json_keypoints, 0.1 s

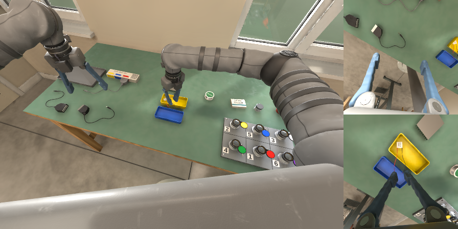R 527 -61 93, 0 0 -100, 51 -86 0, 19. L 524 296 225, 0 0 -100, 2 -100 0, 124. Camera 90 -8 633, 54 -6 -84, -11 -99 0
{"right": {"points": [526.7, -61.3, 212.6, 516.6, -44.1, 92.7, 536.5, -77.7, 92.5]}, "left": {"points": [523.5, 296.1, 344.9, 525.0, 224.1, 224.9, 522.2, 368.0, 224.9]}}

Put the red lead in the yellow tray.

{"right": {"points": [522.6, -52.8, 208.6, 512.2, -35.8, 88.7, 532.7, -69.0, 88.5]}}
